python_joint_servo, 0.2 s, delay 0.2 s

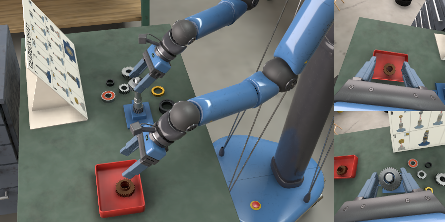R joints -36 14 86 -23 -65 -145, 587 61 163, 67 6 -74, 8 -100 0, 58. L joints 21 17 81 18 -60 153, 663 371 157, 67 -4 -74, -6 -100 0, 68. Torso joints 845. Base. Camera 740 1128 1155, -16 -67 -72, -98 21 3
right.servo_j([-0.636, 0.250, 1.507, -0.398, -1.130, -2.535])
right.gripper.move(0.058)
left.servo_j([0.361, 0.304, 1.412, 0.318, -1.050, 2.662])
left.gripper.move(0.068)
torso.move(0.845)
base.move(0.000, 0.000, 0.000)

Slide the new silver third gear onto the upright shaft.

right.servo_j([-0.636, 0.246, 1.350, -0.435, -0.982, -2.462])
right.gripper.move(0.048)
left.servo_j([0.361, 0.303, 1.414, 0.318, -1.051, 2.663])
